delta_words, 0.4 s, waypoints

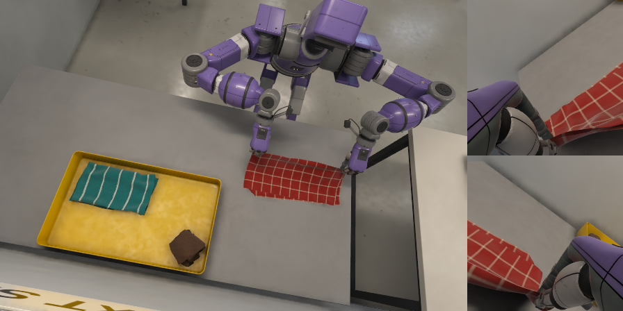R 213 976 400, 0 100 -4, -17 -4 -98, 0, tips 15 43 125, 16 55 126, 6 45 63, -10 44 55. L 552 977 341, -1 100 -4, 17 4 98, 0, tips 16 -39 124, 17 -53 126, 7 -45 63, -10 -43 55. Base. Camera 1882, 11 93 36, 99 -12 0

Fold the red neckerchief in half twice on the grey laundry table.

R right 4 up 108 away 26 tipnear 1t503528488i506471486m500500500r500500500 L right 4 up 108 away 27 tipaway 0t502477490i504525488m500500500r500501501 B500500500
